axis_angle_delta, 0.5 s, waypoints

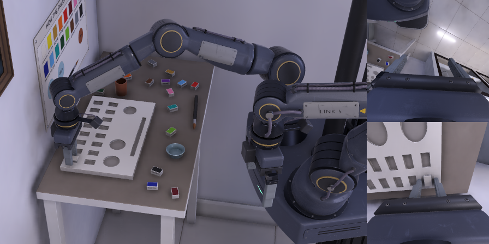R 667 -185 28, 0 0 -100, 34 94 0, 32. L 261 241 270, 0 0 -100, 0 100 0, 110. Base. Camera 643 1154 1209, -17 -76 -62, -98 20 3

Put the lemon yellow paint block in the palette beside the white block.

right position: -2.0 -6.0 2.9; rotation: -0.04 -0.03 -1.00 1.6
left position: 0.0 0.0 0.0; rotation: 1.00 0.09 -0.02 0.1
base: 0.0 0.0 0.0
